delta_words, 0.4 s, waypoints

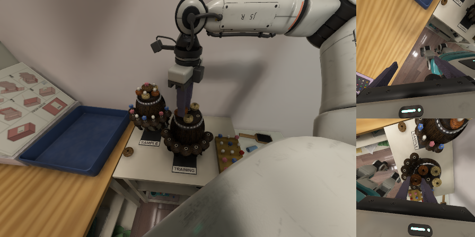R 21 285 331, -2 100 1, 45 0 89, 36. L -333 89 -140, 0 100 0, 83 0 56, 128. Base. Head -34 45. Camera 600, 0 71 71, 100 0 0

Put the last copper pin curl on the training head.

R right 63 down 11 away 26 ccw 3 tipright 1 close 6 L right 0 tipaway 0 B500500500
